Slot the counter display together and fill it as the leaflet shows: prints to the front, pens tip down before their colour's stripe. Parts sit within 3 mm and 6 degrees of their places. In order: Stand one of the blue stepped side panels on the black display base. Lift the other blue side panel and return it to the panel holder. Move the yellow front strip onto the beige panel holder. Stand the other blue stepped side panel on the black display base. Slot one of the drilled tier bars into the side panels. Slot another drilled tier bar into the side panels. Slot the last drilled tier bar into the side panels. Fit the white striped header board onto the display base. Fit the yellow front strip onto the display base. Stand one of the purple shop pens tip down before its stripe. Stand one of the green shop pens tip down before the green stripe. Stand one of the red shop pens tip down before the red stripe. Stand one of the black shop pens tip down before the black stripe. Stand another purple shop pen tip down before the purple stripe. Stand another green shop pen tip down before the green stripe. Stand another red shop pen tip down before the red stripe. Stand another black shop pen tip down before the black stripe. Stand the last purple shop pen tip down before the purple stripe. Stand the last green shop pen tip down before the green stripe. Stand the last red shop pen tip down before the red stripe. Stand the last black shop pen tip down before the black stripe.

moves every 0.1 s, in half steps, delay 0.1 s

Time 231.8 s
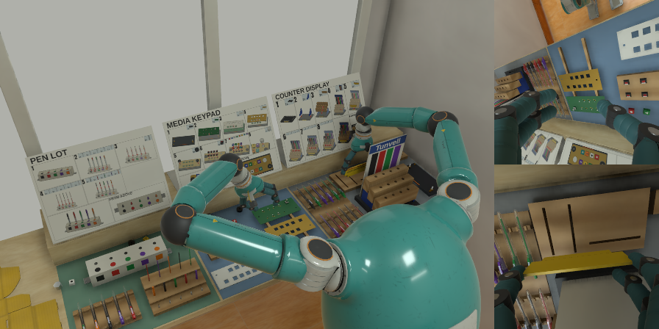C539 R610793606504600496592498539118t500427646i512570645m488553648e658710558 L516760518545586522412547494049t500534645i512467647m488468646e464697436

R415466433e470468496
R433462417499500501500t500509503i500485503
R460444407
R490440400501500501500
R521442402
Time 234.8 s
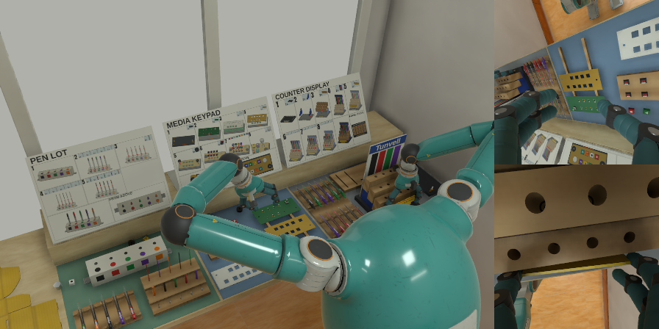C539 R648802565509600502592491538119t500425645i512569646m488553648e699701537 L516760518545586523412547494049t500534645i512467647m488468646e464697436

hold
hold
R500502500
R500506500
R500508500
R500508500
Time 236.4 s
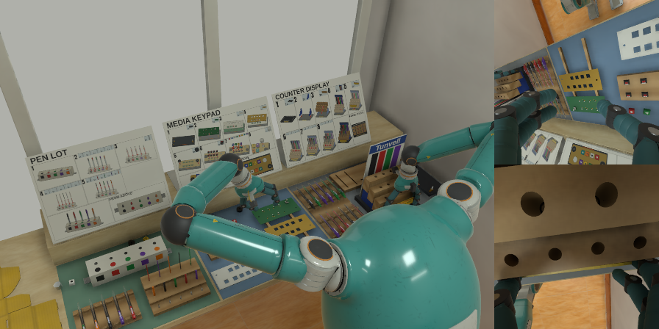C539 R647804565505600501592495539119t500425645i512570646m488553648e699702538 L517760518545586522412547494049t500534645i512467647m488468646e464697436

R501508499
R501512499
R501514499500500500500
R503514500
R500500500t500508503i500482504
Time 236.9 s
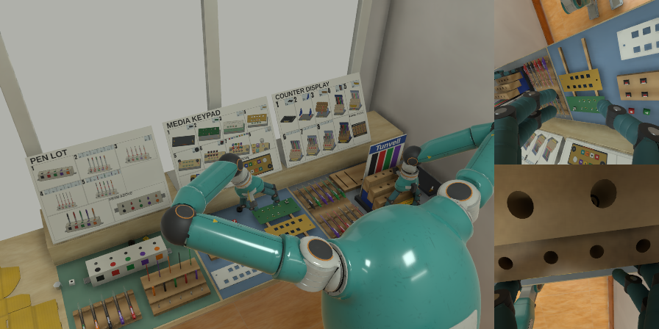C539 R647805565502600499592498539120t500425645i512570646m488553648e700703537 L516760518545586523412547494049t500534645i512467647m488468646e464697436

hold
hold
hold
hold
hold
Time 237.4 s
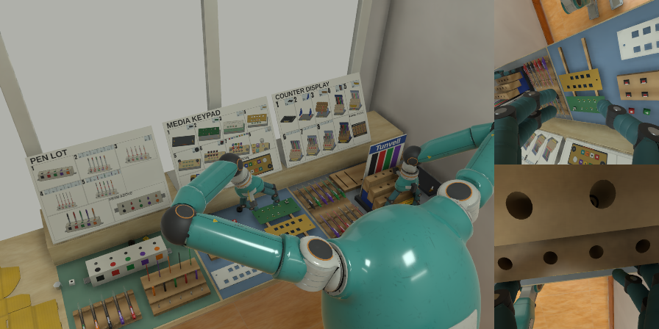C539 R647805565502600499592498539120t500425645i512570646m488553648e700703537 L516760518545586522412547494049t500534645i512467647m488468646e464697436

R500494500
R500486497
R503482494
R506482489
R513482476497500500500
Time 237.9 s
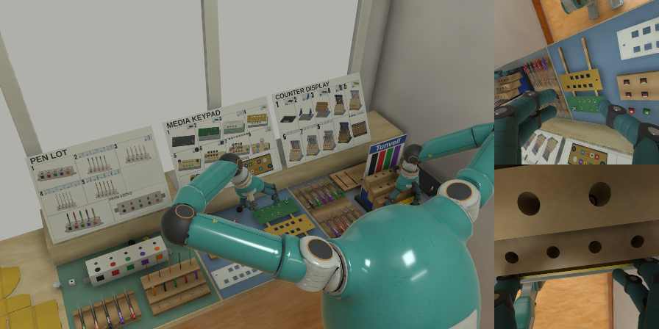C539 R647803564503600499592498539120t500424645i512570646m488553648e701702536 L516760518545586523412547494049t500534645i512467647m488468646e464697436

R520480463496500499500
R521480459
R521480462497500500500
R513488476
hold
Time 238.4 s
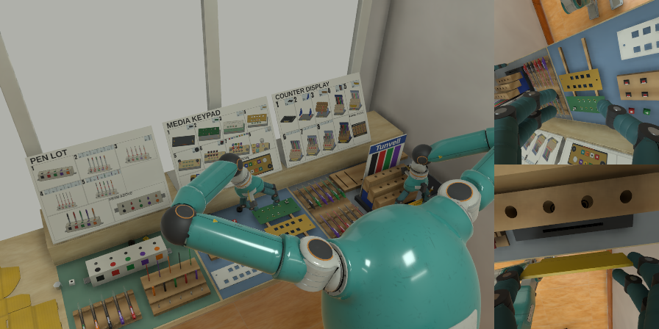C539 R652797555503600497592498539120t500424645i512570646m488553648e708701527 L516760518545586523412547494049t500534645i512467647m488468646e464697436

hold
hold
R492508517503500497500
R483516534506500494500
R482518541506502494500
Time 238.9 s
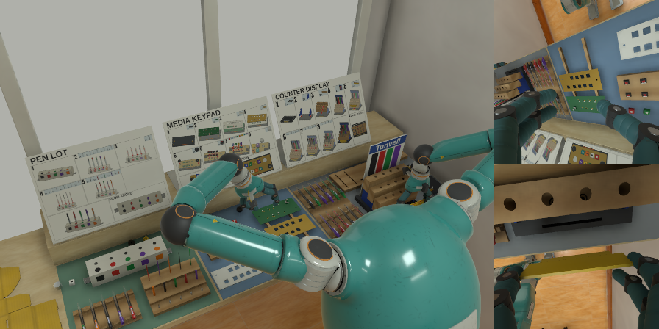C539 R652798556504600498592497539120t500424645i512570646m488553648e708701528 L516760518545586523412547494049t500534645i512467647m488468646e464697436

R482518538506502494500
R486518528504500496500
R490518518503500497500
R494512511
R497504503503498500500
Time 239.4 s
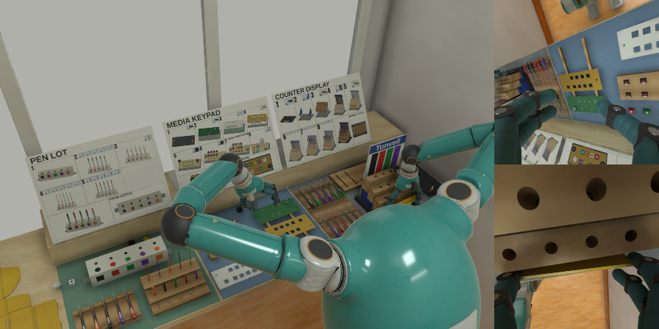C539 R648803565508600501592492538120t500424645i512570646m488553648e700703537 L516760518545587522412547494049t500534645i512467647m488468646e464697436

hold
hold
hold
R501504501
R501508501e494496506
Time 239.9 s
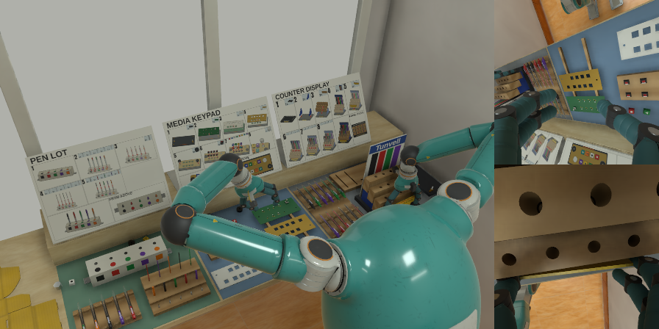C539 R648803565508600503592491538120t500424645i512570646m488553648e699703538 L516760518545586523412547494049t500534645i512467647m488468646e464697436

R500508500
R500506500
R499506499
R496504499
R494502497
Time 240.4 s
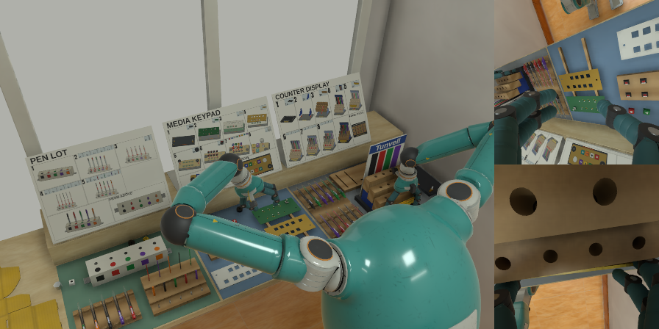C539 R648805565508600503592491538120t500424645i512570646m488553648e698703539 L516760518545586522412547494049t500534645i512467647m488468646e464697436

R494500497
R499502499499500501500
R500502500497500506500
R500502500497500506500
R500502500497500506500
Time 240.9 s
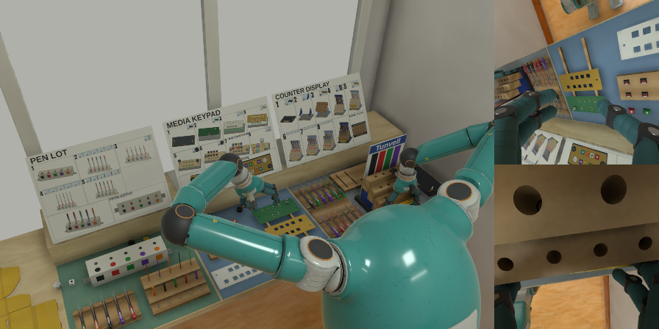C539 R647806565507600502592493538120t500425645i512570646m488553648e698703539 L516760518545586522412547494049t500534645i512467647m488468646e464697436

R501504501497500506500
R501504501497500506500
R501506501
R500508500
R501510499
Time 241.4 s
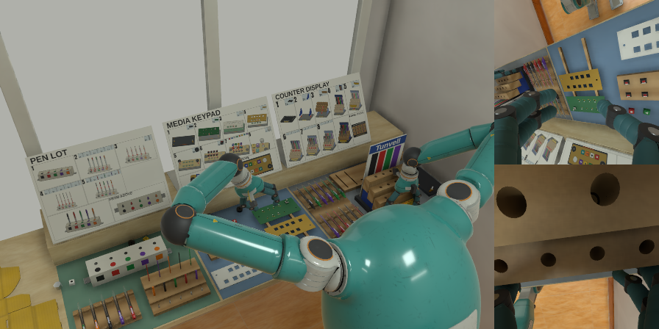C539 R647807565502600500592498538120t500425645i512570646m488553648e699703538 L516760518545586523412547494049t500534645i512467647m488468646e464697436

R503510500
hold
hold
Rt500506502i500487503
Rt500502501i500496501
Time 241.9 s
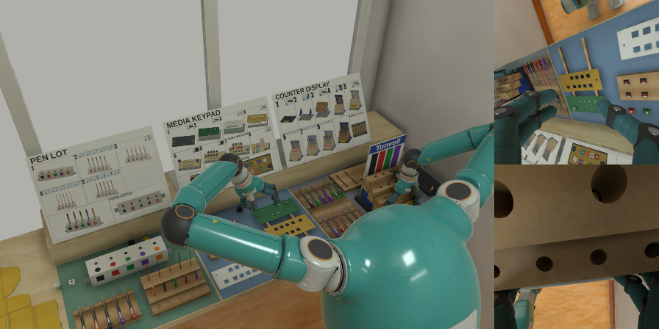C539 R648808565502600499592498538120t500424645i512569646m488553648e699704538 L516760518545586523412547494049t500534645i512467647m488468646e464697436

Rt500499500i500501500m500501500
Rt500498500i500502500m500503500
Rt500498499i500503500m500504500
Rt500497498i500504500m500505500
Rt500490493i500509497m500520497
Rt500493496i500507498m500521496
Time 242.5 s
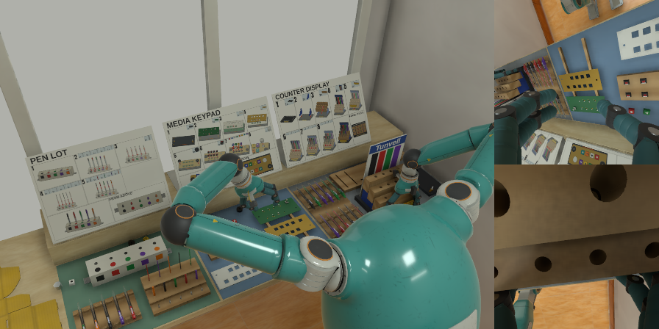C539 R648809565502600499592498539126t500420643i512574645m488557648e699704538 L516760518545586522412547494049t500534645i512467647m488468646e464697436

Rt500499499i500504498m500517495
Rt500505503
hold
hold
R500498500m500501500
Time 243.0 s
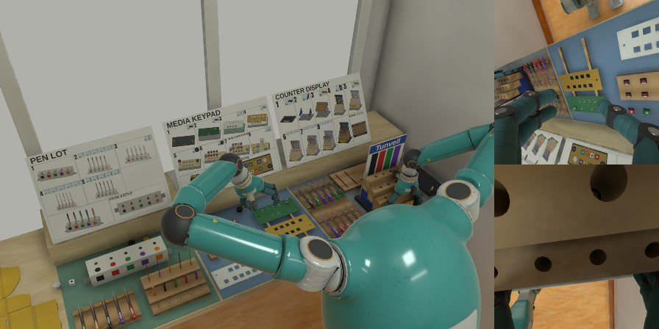C539 R648809565502600499592498539126t500418642i512580643m488579643e699704538 L516760518545586523412547494049t500534645i512467647m488468646e464697436

R501484496
R503468492
R506462489
R508460483497500500500
R510456479
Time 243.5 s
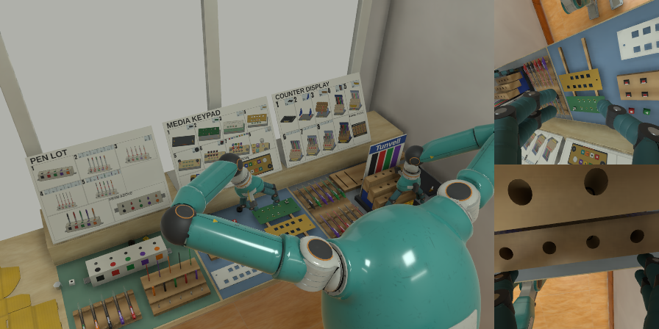C539 R649803563502600500592498538126t500419642i512580643m488580643e702702535 L516760518545586523412547494049t500534645i512467647m488468646e464697436

R510458476497502500500
R504474484
R501492496
hold
hold
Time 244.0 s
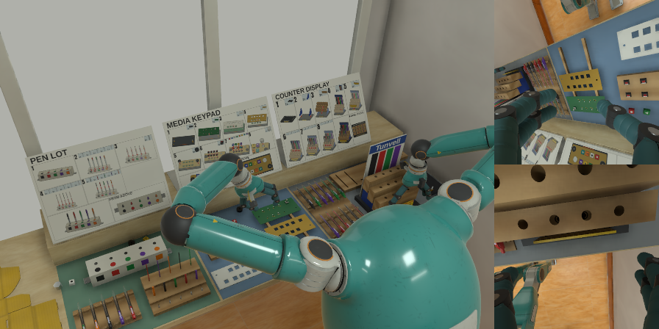C539 R650794559502600498593499538126t500419642i512580643m488580643e707700529 L516760518545586523412547494049t500534645i512467647m488468646e464697436

hold
Rt500501501i500499501m500499501
Rt500503502i500497502m500497502
R500500500t500505503i500495503m500495503
Rt500505502i500495503m500495502
Ri500496502
